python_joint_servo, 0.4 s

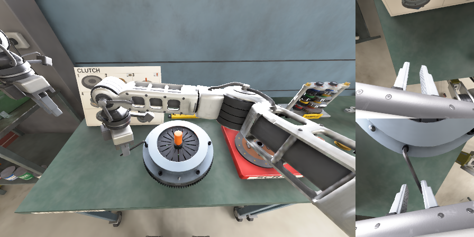R joints 79 -13 -85 77 -97 88 149, 334 180 139, -9 13 -99, -86 -52 1, 28. L joints 85 73 -72 95 -90 104 1, 420 418 233, 0 0 -100, -34 -94 1, 24. Torso joints 471. Base. Head 0 45. Camera 121 0 496, 71 0 -71, 0 -100 0
right.servo_j([1.381, -0.232, -1.475, 1.347, -1.692, 1.530, 2.592])
right.gripper.move(0.028)
left.servo_j([1.487, 1.282, -1.248, 1.657, -1.568, 1.817, 0.021])
left.gripper.move(0.024)
torso.move(0.471)
base.move(0.000, 0.000, 0.000)
head.move(0.001, 0.786)

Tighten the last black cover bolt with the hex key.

right.servo_j([1.438, -0.171, -1.522, 1.403, -1.696, 1.601, 2.406])
